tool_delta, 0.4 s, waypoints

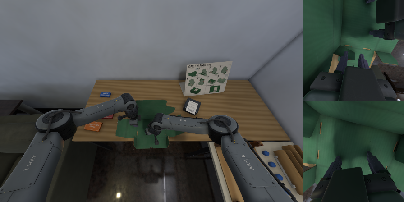R -1 810 242, -11 97 23, 91 0 42, 80. L -119 742 279, 0 100 1, 1 1 -100, 35. Base. Head 0 57. Camera 828, 0 84 54, 100 0 0

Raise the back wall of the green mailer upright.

R497500509499501501501 L499498503499504500499 B500500500 E501500
